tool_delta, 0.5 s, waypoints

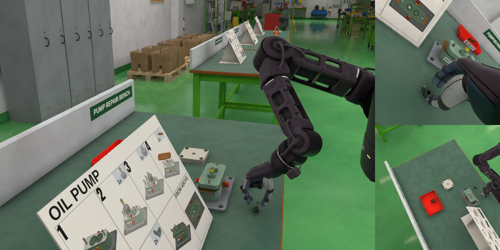R 184 492 778, 0 100 0, -91 0 42, 22, tips 13 23 104, 20 58 105, 5 58 105, -8 34 55, -18 33 50. Base. Camera 1375, 0 34 94, 100 -1 0

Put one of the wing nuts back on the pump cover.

R500500521500500500504t499497500i501500500m500501500r501500500l500500500 B500500500
